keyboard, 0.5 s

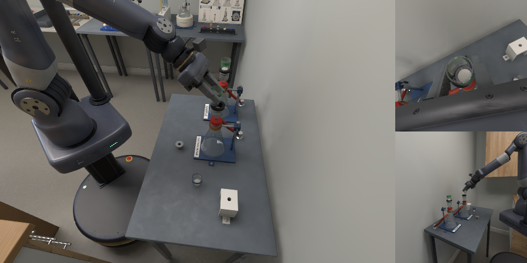R 64 331 435, 72 65 -24, -32 0 -95, 37. Camera 627, 1 75 66, 100 -1 0

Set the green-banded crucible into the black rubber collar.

> d10 f2 w7 q1 x11
